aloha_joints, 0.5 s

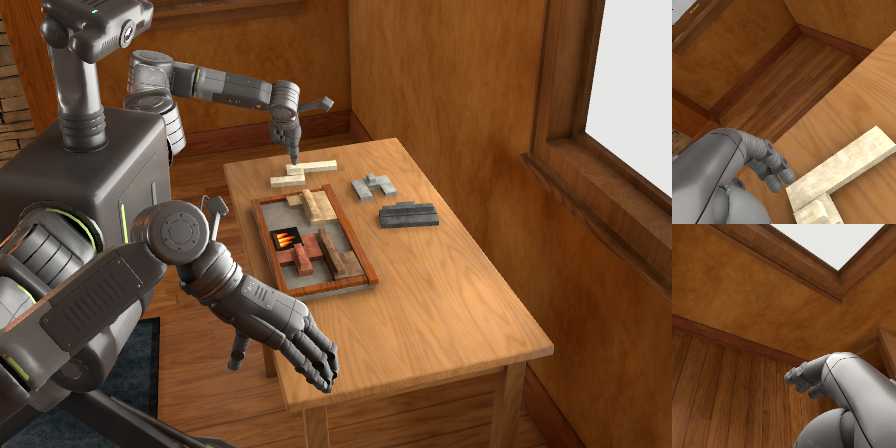R joints 134 79 -101 132 -96 83 -126, 409 -296 296, 0 -1 -100, 100 0 0, 96, tips 15 -12 123, 21 106 124, 4 106 125, -13 107 122, -28 104 102. L joints 100 117 -110 104 -133 80 -77, 197 705 64, 0 0 -100, 26 -96 0, 42, tips 15 -18 124, 23 -75 125, 6 -75 126, -10 -40 66, -22 -39 60. Torso joints 241. Base. Camera 602 -919 910, -15 83 -54, 99 15 -4
[1.744, 2.034, -1.921, 1.822, -2.328, 1.398, -1.347, 0.43, 0.015, -0.018, 0.124, 0.023, -0.075, 0.125, 0.006, -0.075, 0.126, -0.010, -0.040, 0.066, -0.022, -0.039, 0.060, 2.342, 1.376, -1.756, 2.307, -1.684, 1.450, -2.206, 1.00, 0.015, -0.012, 0.123, 0.021, 0.106, 0.124, 0.004, 0.106, 0.125, -0.013, 0.107, 0.122, -0.028, 0.104, 0.102, 0.241, 0.000, 0.000, 0.000]

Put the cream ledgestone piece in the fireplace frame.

[1.735, 2.021, -1.951, 1.814, -2.340, 1.371, -1.315, 0.31, 0.015, -0.026, 0.124, 0.023, -0.067, 0.125, 0.006, -0.066, 0.126, -0.010, -0.040, 0.066, -0.021, -0.039, 0.060, 2.342, 1.376, -1.756, 2.308, -1.685, 1.450, -2.205, 1.00, 0.015, -0.012, 0.123, 0.021, 0.106, 0.124, 0.004, 0.106, 0.125, -0.013, 0.107, 0.122, -0.028, 0.104, 0.102, 0.241, 0.000, 0.000, 0.000]
